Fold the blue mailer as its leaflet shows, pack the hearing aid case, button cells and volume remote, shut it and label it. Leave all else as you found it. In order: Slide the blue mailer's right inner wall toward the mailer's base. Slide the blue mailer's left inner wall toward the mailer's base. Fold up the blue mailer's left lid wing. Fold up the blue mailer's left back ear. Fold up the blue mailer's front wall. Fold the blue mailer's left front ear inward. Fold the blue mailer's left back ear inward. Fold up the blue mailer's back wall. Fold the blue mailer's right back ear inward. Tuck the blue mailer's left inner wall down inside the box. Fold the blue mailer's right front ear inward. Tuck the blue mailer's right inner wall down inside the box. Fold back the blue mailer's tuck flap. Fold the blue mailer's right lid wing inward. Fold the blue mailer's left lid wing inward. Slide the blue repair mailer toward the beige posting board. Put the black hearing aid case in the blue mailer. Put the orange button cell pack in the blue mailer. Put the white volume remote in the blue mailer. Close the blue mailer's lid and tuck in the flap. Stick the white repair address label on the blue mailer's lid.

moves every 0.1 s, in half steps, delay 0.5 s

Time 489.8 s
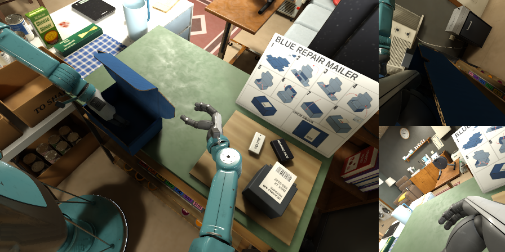C560 R513643345422525558562516577060t515509625i521584625m504584625e509612232 L445676355527592527424504564062t512489624i519412625m504412625e354599378

R433500468t500502500i500497500m500497500
R426502494t501502500m500498500
R426502516t502507500i500493500m500496500
R447500521t503515498i500487499m500493499
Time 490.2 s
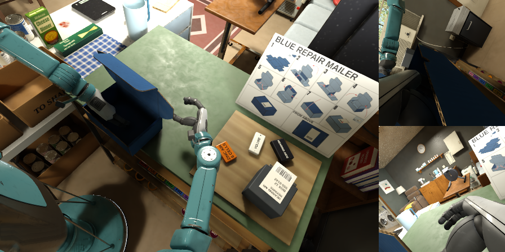C560 R502648350425526561563500577060t515509625i521584625m504584625e502624236 L445676355527592527424504564061t512489624i519412625m504412625e354599378

R470500517t502517497i500486499m500491499
R484502512t503523493i499482496m500488498
R486504512t499491502i500504501m500499501
R484502512t499483503i500508501
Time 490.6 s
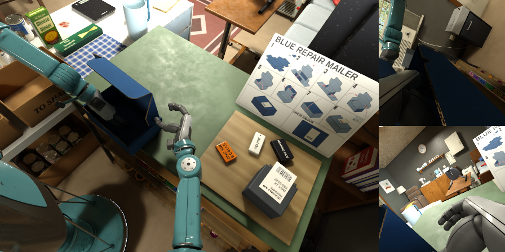C560 R489648345426526562564499577050t513516624i521582625m504582625e502624226 L445676355527592527424504564062t512489624i519412625m504412625e354599378

R484502512t499482504i501507502m500501501
R490502512t500490501i500500501
R490502512t501499500i500498500
R490502514t501505499m500501500
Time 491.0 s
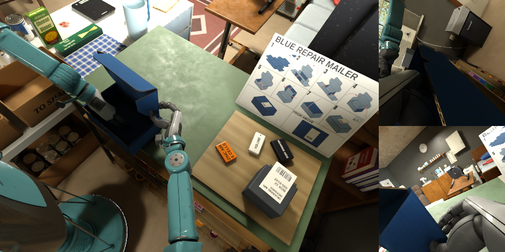C560 R483647347425526562564500577018t516535621i521566624m504571624e503623229 L445676355527592527424504564062t512489624i519412625m504412625e354599378

R492502516t502512499i500496499m500499500
R494502518
R494502518t501508499
R496502516i500498500m500498500
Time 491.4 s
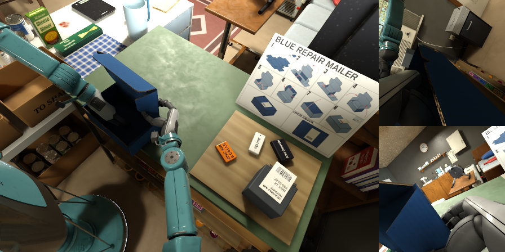C560 R480647349425526561563500577041t514517625i521574626m504573625e503622231 L445676355527592527424504564062t512489624i519412625m504412625e354599378

R500502514t500504499i500498500
R500502512t501504500i500498500m500498500
R500502512
R502502512t501503500i500498500m500498500
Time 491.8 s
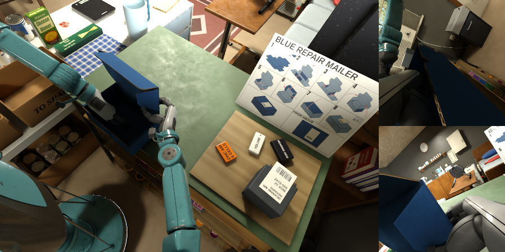C560 R478647352425526561563500578031t515525624i521570625m504572625e503622234 L445676355527592527424504564062t512489624i519412625m504412625e354599378

R502502512t500503500i500498500m500498500
Rt500503500i500498500m500498500
Rt501505499i500498499m500498499
Rt501506499i500497500m500497500
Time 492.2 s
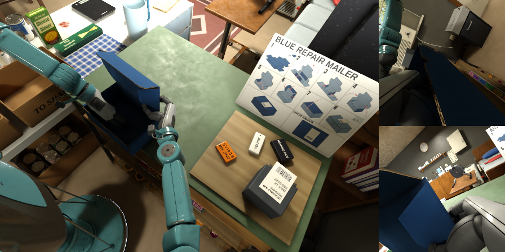C560 R477647354425526561563500577025t515529623i521568625m504570625e503622236 L445676355527592527424504564062t512489624i519412625m504412625e354599378

Rt501506498i500496499
Rt501506498
R502502504t501507498i500495499m500497499
Rt500505499i500497499m500498499
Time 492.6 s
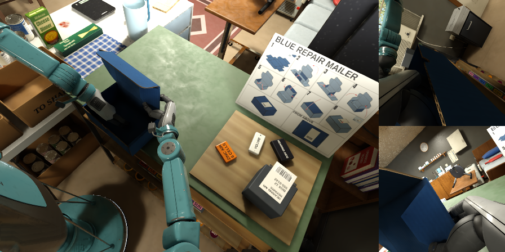C560 R478647356425526561563500577020t515531624i521565625m504567625e503622238 L445676355527592527424504564062t512489624i519412625m504412625e354599378

R506502500t500502500i500499500m500499500
R521502479t500499500m500501501
R543502457i500501500e499502452
R563502442t500499500i500501500m500502500
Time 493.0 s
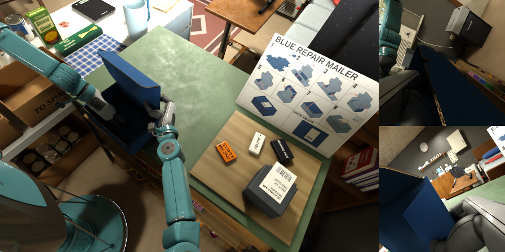C560 R477647356425526561563500577014t516535623i521563624m504565625e503622238 L445676355527592527424504564062t512489624i519412625m504412625e354599378

R569502442t500499500i500501500m500503500
R545504461t500497500i500502500m500503500
R518502486t500494500i500504500m500504500
Rt500493501
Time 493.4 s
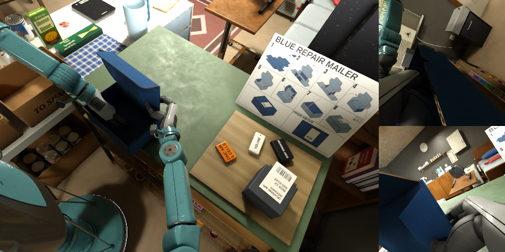C560 R480647353425526561563500577014t515534623i521563625m504564625e503622236 L445676355527592527424504564062t512489624i519412625m504412625e354599378

Rt500494501i500503500
Rt500496501i500502501
hold
Rt500498501i500501501m500501501
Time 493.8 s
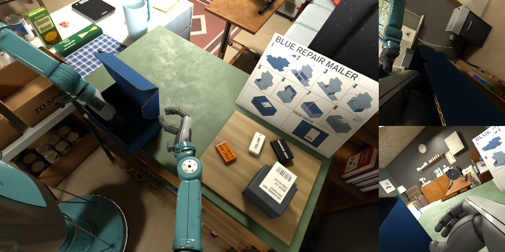C560 R491647342425526561563500577019t515532623i521565624m504567625e502623225 L445676355527592527424504564062t512489624i519412625m504412625e354599378

R498502486500494484500t500496500i500503500m500503500 L494496506
R489504462497482462500t500499500i500501500m500501500 L494444506500498508500t504503501i502502501m500502500
R483502442497472446500t500495500i500505500m500505500 L488400508494498508500t502500501i501505501m500503500
R478502433498468440500t500499500i500501500m500501500 L470388513488498510500t500499500i500503500
R478504439499470442500t500494500i500505500m500505500 L455412525474490511500t500499500
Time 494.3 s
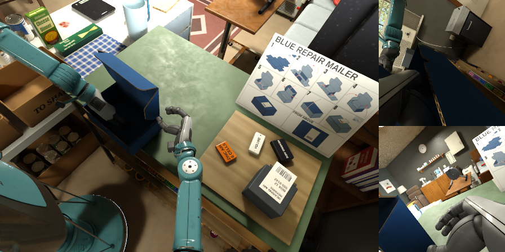C560 R491647343425526561563500577028t515525624i521569625m504569625e502623225 L445676355527592527424504564062t512489624i519412625m504412625e354599378

R481504448497472448500t500499500i500501500m500501500 L449438537460478507500
R479502463499472450500t500495500i500505500m500505500 L449460547448466501500
R473500475501468448500t500499500i500502500m500502500 L449476553444458497500
R468500487505462444500t500495500i500505500m500505500 L449486555442456495500
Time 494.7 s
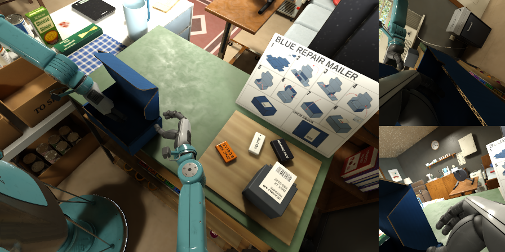C560 R489648336427544553553487584035t515522624i521572626m504572625e505617220 L443665356523594526423502564063t515492625i521414626m504414625e352591380

R464500495504458438500t500498500i500502500m500503500 L449492553442456493500
R458500503506454434500t500495500i500505500m500504500e513488534 L451492553444456493500
R454498507506450430500t500491500i500508500m500508500 L451492551444456493500
R450502511506450434500 L451494553442456493500
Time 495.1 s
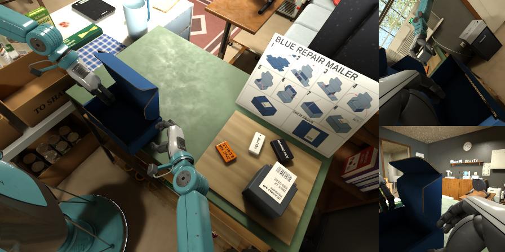C560 R486650325439568539530474592041t515519624i521575626m504575625e507608213 L435652361517598509416510554061t515491624i521416625m504415625e338584381

R450502515506456440500 L451496555440454494500e447534471
R451504523505464450500 L465496559440454494500e463542473
R451504529505472458500 L486500562444458493500e487548480
R441510544503472462500 L520504572446462491500e524560491
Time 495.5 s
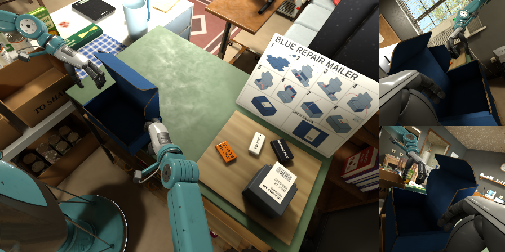C560 R478651322468591527484467593051t515514624i521580626m504581625e509604217 L423648372525592470405529512061t515491625i521416625m504415625e322593378

R426514562503470458500 L554510583446464491500e562572498
R436538570503474466500 L554510567460472493500e562560500
R468566561502482482500 L529508531480486497500
R497588544498490496500 L531504529482486496500
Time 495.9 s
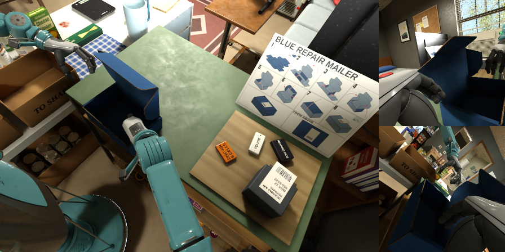C560 R469651325502597526443480580065t515507624i521587626m504587625e511606228 L415646383543572446410529468061t515491625i521416625m504415625e312600372

R511594534498496502500 L558506561466476493500e578544496
R515590524498498504500 L583510554460472491500e594556488
R510576512498500502500 L592512508470480495500e572544484
R504546502 L559504464486488498500
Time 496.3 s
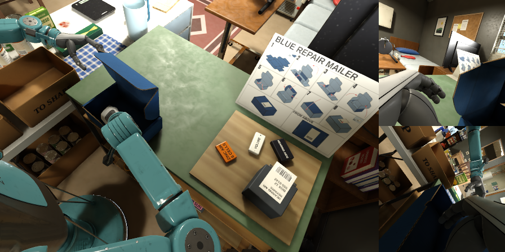C560 R457655337523592531425496566066t515506624i521587626m504588625e507613249 L423646398561547436423516438061t515491625i521416625m504415625e320612371

R504534494 L509500444
Rt502500500i502502500 L476504437
R506532496i502503500 L474502429
Rt504501501i503504501 L496500426
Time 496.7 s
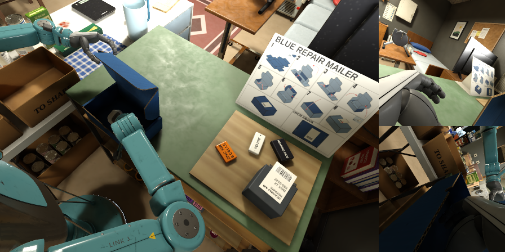C560 R457671345523592530422499563066t515506624i521587626m504588625e502619255 L431647407570534437431506428061t515491625i521416625m504415625e334620370

Ri503505501 L520500427t501501500m500501500
L531502443t502500500i500501500
Rt505501500i504506500 L527502465t502495500i500504500m500502500
R506532496494500498500i504506500 L520502481t502486498i500510499m500505499
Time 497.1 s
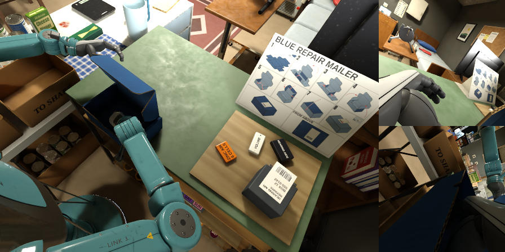C560 R457676346522592532422497562066t513505624i519585625m504588625e501621255 L439647399575526439437500422060t514491624i521416625m504415625e330624367

Rt506501500i505507500 L516502488t502475495i500517498m500510498
L514502492t502476494i500517497m500511498
R504532494494502498500t505501501 L514502494t502477493i499516497m500511498
Rt505501501i504507501 L514502490
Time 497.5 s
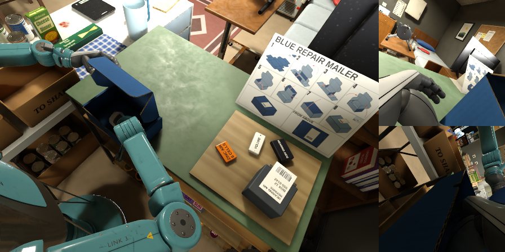C560 R457676346522592532422497562065t513506624i519585625m504588625e501621255 L439647383575526439437500422055t514486624i521416625m504416625e324624365

Ri504508501 L514502490t501491498i500511498m500507500
L516500492t500496500i500510498m500505500
R504534494i505509500 L520502491t500499501i500507499
Rt506501500 L522502489t500501502i500504500m500503501
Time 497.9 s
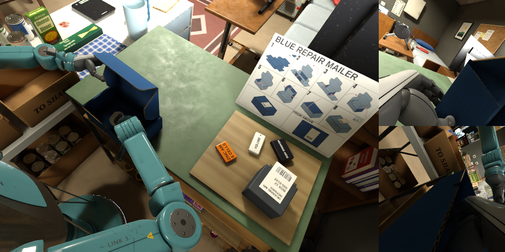C560 R458676346522592532422497562066t514506624i520586625m504588625e501620256 L442647380575526439437500423029t516470622i521428624m504424624e325624366

Ri505510499 L522502491t500503502i500501500m500501501
L518502496t501498500i500503499
Ri504510499 L516502500t501499500i500502500m500499500
L514502502t502491497i500506499m500503499
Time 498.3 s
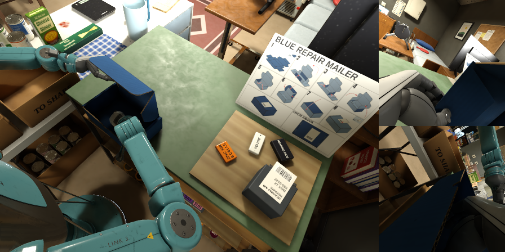C560 R458675346522592533422497562065t514506625i521585626m504588625e501620255 L444647379575526440437500422006t516457619i521438623m504434623e326624366

L512502504t502486494i500509497m500505498
Rt506499501 L512502504t503482491i500512495m500506497
Ri504510500 L512502504t503482491i499513495m500505498e512498504
L512502502t502485494i499513496m500505499e510496504
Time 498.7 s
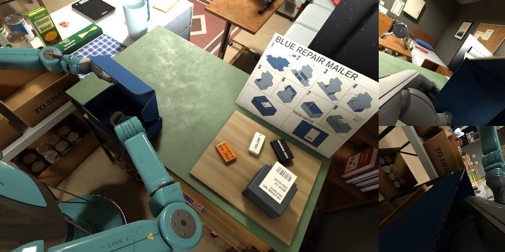C560 R458675346522592532422497562065t515507624i521587625m504588625e501620255 L448647377575526439437500422008t515460622i521439623m504436624e329624367

Rt506499500 Lt502489496i499510497m500503500e508498502
Ri504511499 Lt501495498i500505499m500501500
Rt502501500i501501500m500499500 Lt500500499i501500499m500499499
Rt501506500i500496500m500497500 Li501499499m500498499
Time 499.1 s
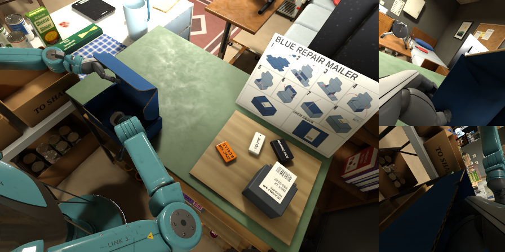C560 R458675346522592532422497562065t515507624i521587625m504588625e501620255 L450647377575526439437500422003t516457620i521440623m504439623e331624367

Rt501507500i500495500 Lt500498500i500501500m500500499
Rt502506500i501497500m500499500 L488502510t500499500i500501500m501500500
Rt502505500i502498500 L461502527t501500500i499500500m500499500
Rt503504501m500501500 L437504546t501504500i500496500m500495501
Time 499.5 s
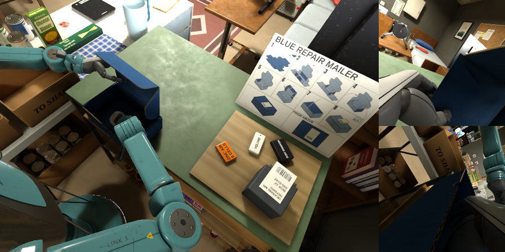C560 R458675346522592532422497562066t515507625i521587626m504588625e501620255 L450647378575526439437500422004t516458621i521440624m504439623e331624368

Rt503503501i502498501 L423504558i500496499m500495500e454498489
Rt503502500i502499501m500501500 L439502548i500497500e466496493
Rm500501500 L473502525t499506501m500499500e484498496
Rt503502500 Lt499509502i500499501m500500501e498500500
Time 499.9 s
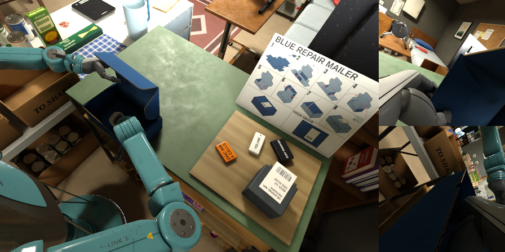C560 R457676346522592532422497563065t512506624i519587625m504585625e501621255 L449647378575526439437500423007t515460621i521438624m504437623e331624367

Ri502500501 Lt499510502i500499501m500499502
Lt500507502i500498501
Rm500501500 Lt500505501m500499501
Ri502501500 Lt500503501
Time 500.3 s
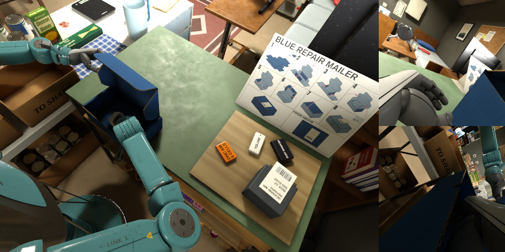C560 R457676346522592532422497562066t512505624i519586625m504586625e501621255 L435647388575526439437500422015t516463621i521433624m504432623e322624365

R506520496t503504501i502497500m500497500 L490500498t500504500i500497500m500497500
R504474496492502498500t503510500i502493500m500495499 L450498485504500504500t500504500
R502424490490502502500t503517499i502487500m500493499 L407498472508500510500i500497500m500497500
R499386472486502508500t503527496i501481498m500490499 L385496477512500518500t500504500i500496500m500496500
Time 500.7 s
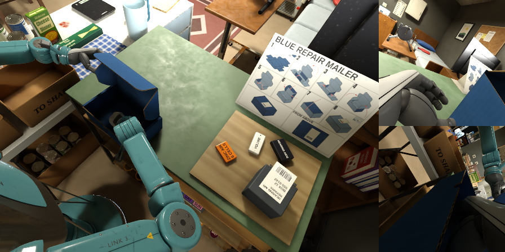C560 R457676346522592532422497562066t512505624i519586625m504587625e501621255 L435647388575526439437500423027t515474624i521431625m504431625e322624365

R509394446480502513500t502525495i500483497m500488499 L386500493517498524500m500496500
R542432433478500517500t500491501i500506501m500500501 L391510523523494531500t500505500i500495500m500495500
R568470432478500517500t499485503i500510502m500502501 L403514538525492533500
R557492451484500512500t499485503 L441508528517496522500
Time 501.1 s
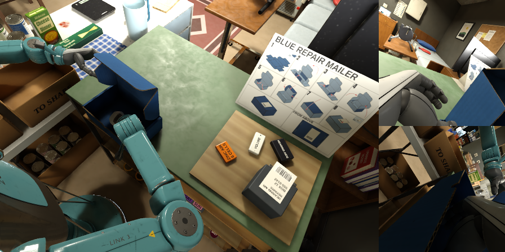C560 R458675345522593529422499563060t514509624i520584625m504584625e501620256 L431647387575528439437500422034t515477624i521429625m504429625e317622364

R531502473t499498501i500498500m500497500 L478504511
R516512488494500502500t500505500m500499500
R512516494496502502500t500505500i500498500m500498500 L502502502500500500500
R506520496
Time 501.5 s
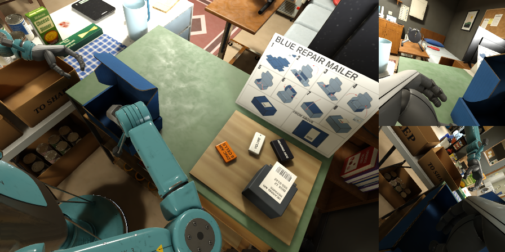C560 R462654334514598517423500563033t516526623i521572625m504576625e508609251 L405649387569551448440500420044t515482624i521423625m504423625e298607361

R504520498t500509498i500494499m500496499
R502520500t500502500i501498500m500498500
R500518500t500503500i501496500m500496500
R498516500t500501501i500497501m500497501e500500502
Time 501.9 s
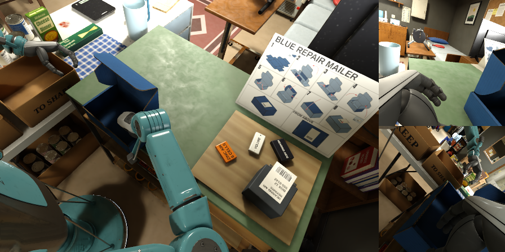C560 R469655328509599511423500563038t515521624i521574625m504575625e510606243 L400650390566557451441500419047t515484624i521422625m504422625e294601360

R500514500t500503500i500496500m500493500
R502514500t500503500i500495500m500496500
R500516500t500504500i500495500m500495500
R500516500i500495500m500496500
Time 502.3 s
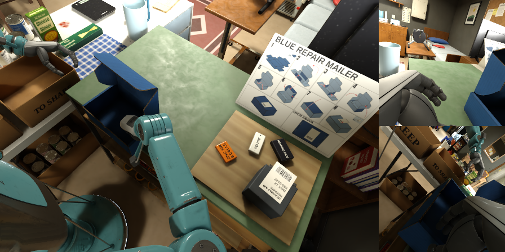C560 R469659328509599511423500564029t515527624i521570625m504572625e510608243 L400650390566557451441500419047t515484624i521422625m504422625e294601360

R500514500t500503500i500495500m500495500
R500510500t500504500i500495500m500495500
Ri500495500m500495500
Rt499504500m500496500
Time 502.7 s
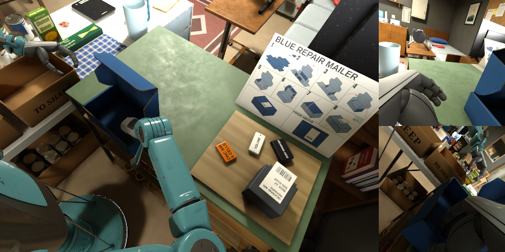C560 R469662328509599511423500564021t515529624i521565625m504566625e510608243 L400650390566557451441500419047t515484624i521422625m504422625e294601360

Rt500506498i500495498m500499499
Rt501515495i499491496m500497498
Rt503523490i499486493m501494496
Rt503528487i499482492m501491496
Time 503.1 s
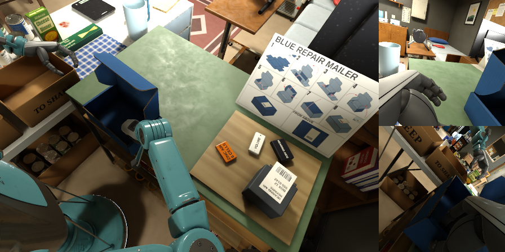C560 R469664328509599511423500564012t516533624i521560626m504561625e509609243 L400650390566557451441500419047t515484624i521422625m504422625e294601360

R500502500t504527487i499481491
Rt503528486i497480491m500491496
R504502500
R518502502t504529486i495483492m500489495
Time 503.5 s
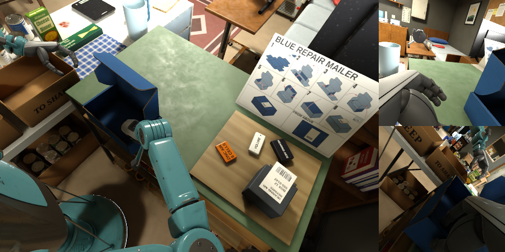C560 R469664328509599511423500564005t515537624i521556625m504558624e509609243 L400650390566557451441500419047t515484624i521422625m504422625e294601360

R536500505
R556500507500498500500
R568500508
R576500508t507529486i503480491m501491496
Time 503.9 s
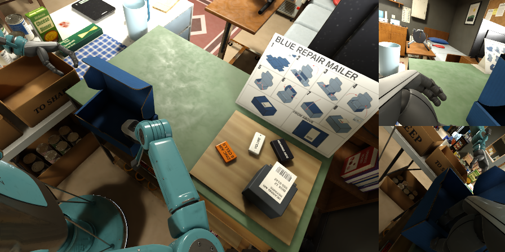C560 R469665328509599511423500564004t514537623i521555624m504558624e509610243 L400650390566557451441500419047t515484624i521422625m504422625e294601360

R580500510
R580500510
R580500510
R580500510
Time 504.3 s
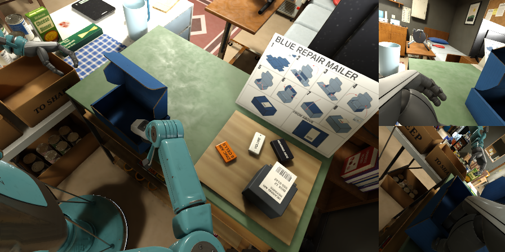C560 R476665329509599511423500563003t513538623i516556624m504557624e510609242 L400650390566557451441500419047t515484624i521422625m504422625e294601360

R580500510
R578500510500498498500
R570500508
R558500507
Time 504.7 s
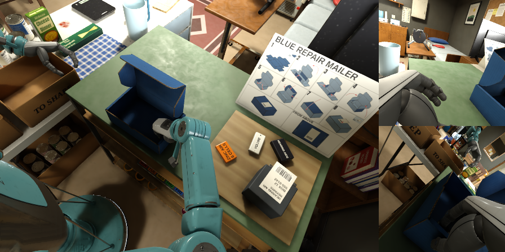C560 R495665331508599511422499563003t514537623i522555625m505557625e510608242 L400650390566557451441500419047t515484624i521422625m504422625e294601360

R546500505t505521491i498487494m500493496
R526500503t502506498i499496499m500498499
Rt500499500i500501500m500501500
Rt500499500i501501500m500501500
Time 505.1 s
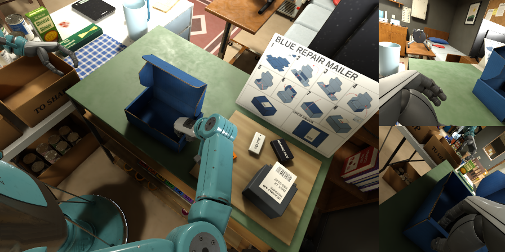C560 R509665332508599511422499562003t514537623i522555625m505557625e509608247 L400650390566557451441500419047t515484624i521422625m504422625e294601360

Rt501499500i501502500m500502500
R500502500t501499500i500502500m500502500
Rt501495500i500506500m500506500
Rt501494500i499506500
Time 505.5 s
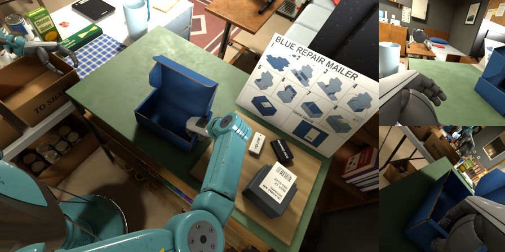C560 R519665333508599511422500562005t514537623i522555625m505558625e509607251 L400650390566557451441500419047t515484624i521422625m504422625e294601360

Rm499503500
Rt500498500
R500490496t500497500i500504500m499503500
R504454482e515474480
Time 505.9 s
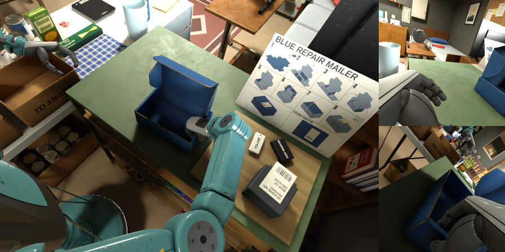C560 R519665333509599511422500562010t514534624i522558625m505561625e509607251 L400650390566557451441500419047t515484624i521422625m504422625e294601360

R503424464500504502500t500496500i500504500m500503500e523460451
R490434440500520502500t500496500i499504500m500503500
R476464431498536504500t500496500i499504500m500504500
R475486443498542506500t500495500i500505500m500504500
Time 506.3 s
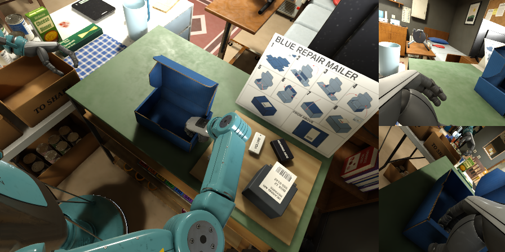C560 R519665333509599511422500562021t515529624i522564625m504565625e509607251 L400650390566557451441500419047t515484624i521422625m504422625e294601360

R479496467500542506500t500496501m500504501
R486500482500548506500t500495500i500505500m500505500
R492500486500558506500t500497500
R496500490500570508500t501495500i500505500m500505500
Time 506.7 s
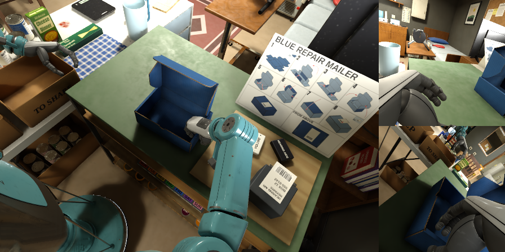C560 R519653326509599510426500567028t515525624i521569625m504569625e512601241 L400650390566557451441500419047t515484624i521422625m504422625e294601360

R498500496500580508500t501497500i500503500m500503500
R502500504500586508500t500495500i500505500m500505500e494518490
R506500506500590508500t500498500i500501500m500501500
R510500510500592508500t500494500i500505500m500505500
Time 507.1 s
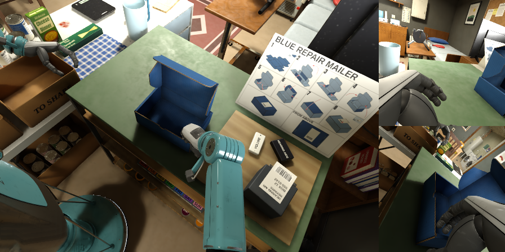C560 R514652317509599506456498590041t515519624i521575625m504575625e513598225 L400650390566557451441500419047t515484624i521422625m504422625e294601360

R512498514502592506500t500498500i500501500m500501500
R514498518502584506500t500494500i500506500m500506500
R517500520500574504500t500499500i500501500m500501500
R519500524498562504500t500494500i500506500m500506500
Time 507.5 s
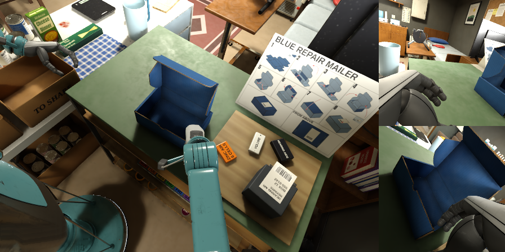C560 R514652316506600502504497600049t515515624i521579625m504579625e512598219 L400650390566557451441500419047t515484624i521422625m504422625e294601360

R521500527498552502500
R531500543500550500500
R542500559500550500500
R533502547500534500500 L500500500
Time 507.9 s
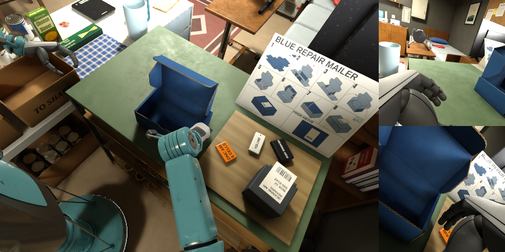C560 R516652319501600501567498574059t515510624i521584625m504584625e511604226 L400650390566557451441500419047t515484624i521422625m504422625e294601360

hold
R504500502500504498500
R500498498
hold
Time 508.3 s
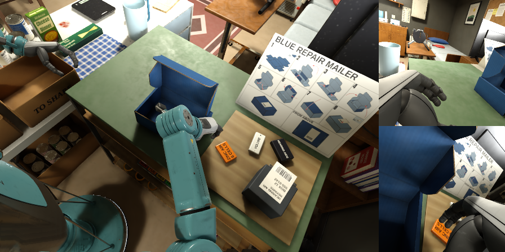C560 R522651326500600501591500542068t515505624i521589625m504589625e510609240 L400650390566557451441500419047t515484624i521422625m504422625e294601360

hold
hold
hold
R500500498 L500500498
